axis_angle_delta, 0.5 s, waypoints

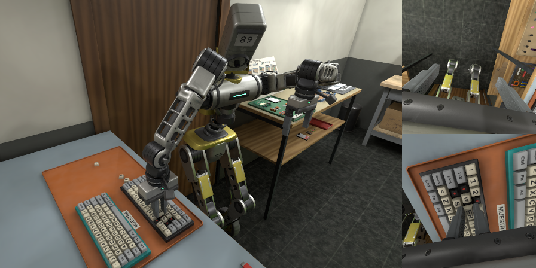R 318 -495 48, 1 0 -100, 12 -99 0, 17. L 398 14 243, 0 0 -100, 0 -100 0, 110. Base. Camera 822 -720 619, -71 52 -47, 57 82 4

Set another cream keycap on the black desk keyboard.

right position: 0.0 0.0 -0.3; rotation: 0.33 0.00 -0.94 0.2; gripper: 3.2
left position: 0.0 0.0 0.0
base: 0.0 0.0 0.0
